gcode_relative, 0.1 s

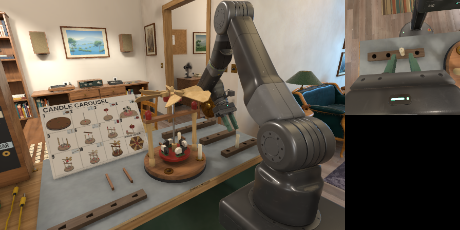R 420 -219 981, -59 1 -80, 0 100 1, 33. Base. Camera -129 443 1319, 82 -49 -31, -53 -85 -4

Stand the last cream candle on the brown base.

G91 G1 X-0.4 Y0.1 Z-0.1 A0.2 B-0.1 C-0.1 S32.6
